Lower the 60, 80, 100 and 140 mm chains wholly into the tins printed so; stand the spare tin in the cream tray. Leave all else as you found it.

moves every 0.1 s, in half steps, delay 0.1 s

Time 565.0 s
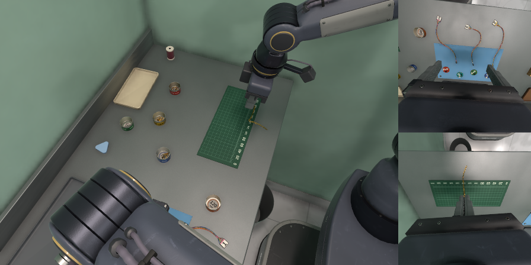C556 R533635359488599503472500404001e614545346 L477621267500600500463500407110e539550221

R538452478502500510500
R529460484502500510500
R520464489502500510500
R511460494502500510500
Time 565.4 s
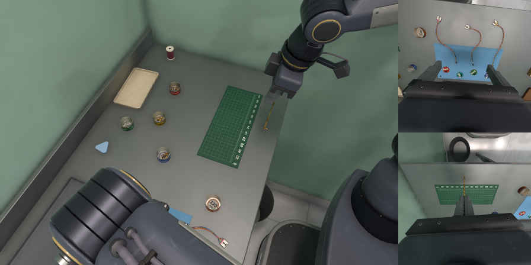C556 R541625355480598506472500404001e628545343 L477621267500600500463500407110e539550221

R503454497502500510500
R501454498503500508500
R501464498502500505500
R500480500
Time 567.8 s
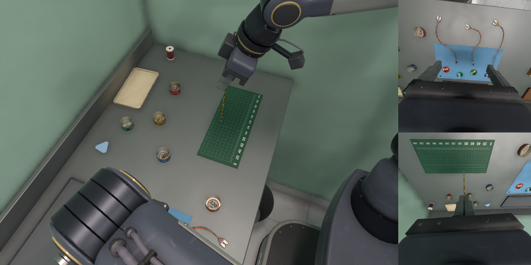C556 R504614356464593510472500404001e600547346 L477621267500600500463500407110e539550221

R395498505504500511500
R393496504504500511500
R393496504504500511500
R393496504502500510500
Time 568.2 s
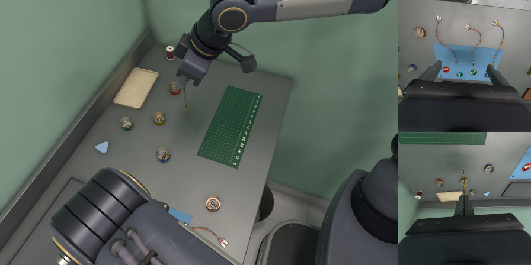C556 R478614357458590513472500404001e581553345 L477621267500600500463500407110e539550221

R395498505502500510500
R399498505504500511500
R408496505504500511500
R423494505502500510500
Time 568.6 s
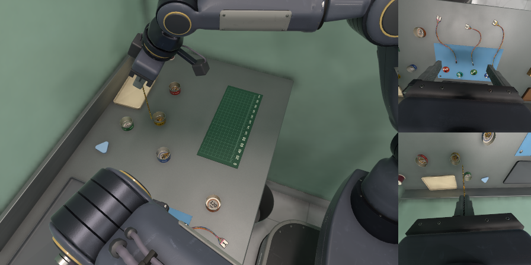C556 R459614358453587514472500404001e563565342 L477621267500600500463500407110e539550221

R439496503501500507500
R460498502
R476498500501500503500
R489498500
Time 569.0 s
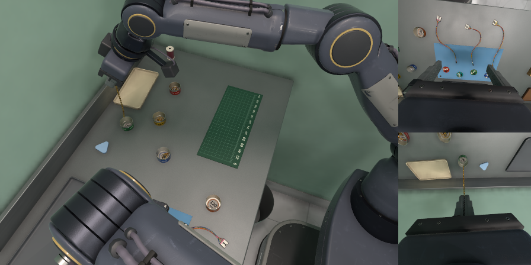C556 R447614358450585515471500404001e553574340 L477621267500600500463500407110e539550221

R499498502501500503500
R502498501
hold
R503498499
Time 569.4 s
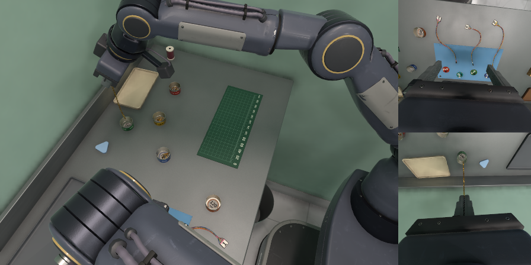C556 R446614359449585515471500404001e553574340 L477621267500600500463500407110e539550221

hold
hold
hold
hold
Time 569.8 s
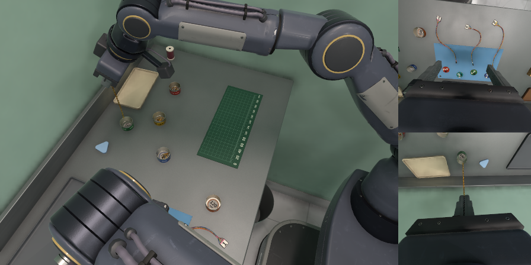C556 R446614359449585515471500404001e553574340 L477621267500600500463500407110e539550221

hold
hold
hold
R502512501
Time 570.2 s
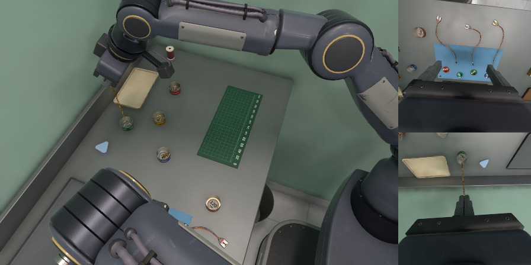C556 R446614359449585515471500404001e553574340 L477621267500600500463500407110e539550221

R502528501
R504542500
R504548500
R504552502
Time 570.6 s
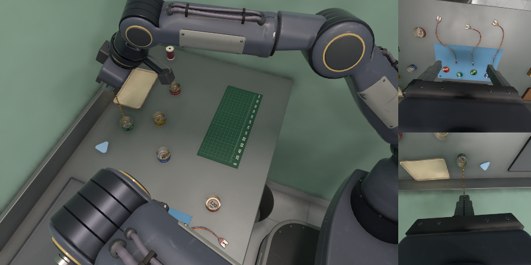C556 R446621358449585515472500404001e554573341 L477621267500600500463500407110e539550221

R504554500
R505554498
R505554498
R504554500
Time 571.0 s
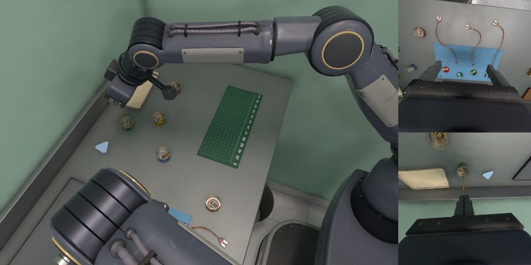C556 R446633359449585515471500404001e554574343 L477621267500600500463500407110e539550221

R504552500e492518512
R504546500e493516510
R503538499
R503528499
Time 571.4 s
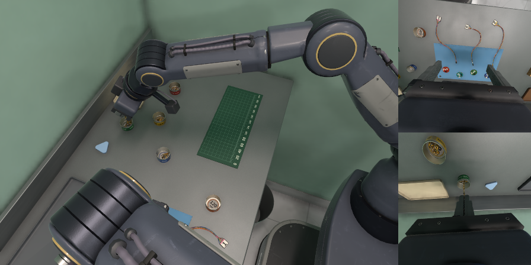C556 R447644359449585515471500404001e553576344 L477620267500600500463500407110e539550221

R503522499500500500515
R503510499
hold
hold
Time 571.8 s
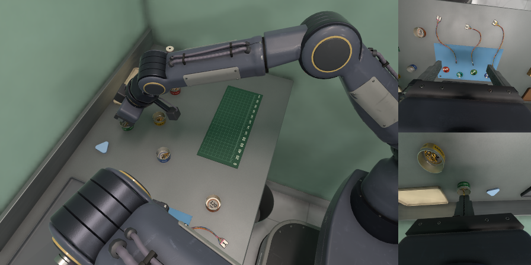C556 R447648358449585515471500404014e552577344 L477621267500600500463500407110e539550221

hold
hold
hold
hold
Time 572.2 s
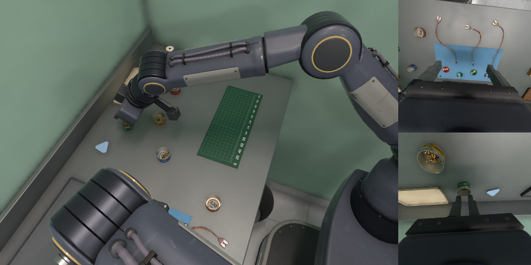C556 R447648358449585515471500404016e552577344 L477621267500600500463500407110e539550221

R513488491500500500540
R525478478500500500540
R541474462500500500540
R554476448499500497536
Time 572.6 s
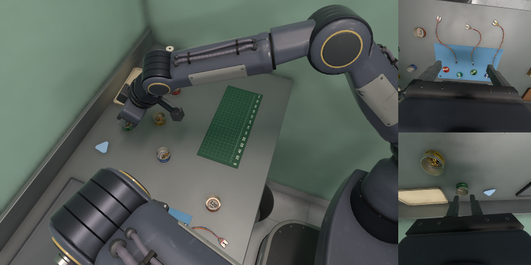C556 R451644354449585515471500404040e556571342 L477621267500600500463500407110e539550221

R567478434
R574482428499500497500
R577488425499500497500
R577492425500500496500
